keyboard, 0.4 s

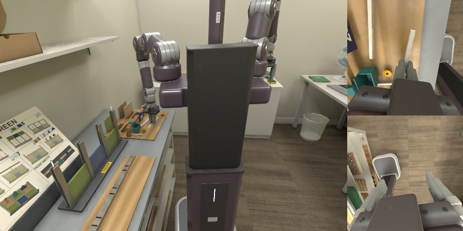R 503 351 1077, 0 100 0, 100 0 0, 94. L -172 623 1100, 0 100 1, 92 0 -39, 8. Base. Camera 683, -2 47 88, 100 5 0

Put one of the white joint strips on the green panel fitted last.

L> a44 r70 s68 q4 x1
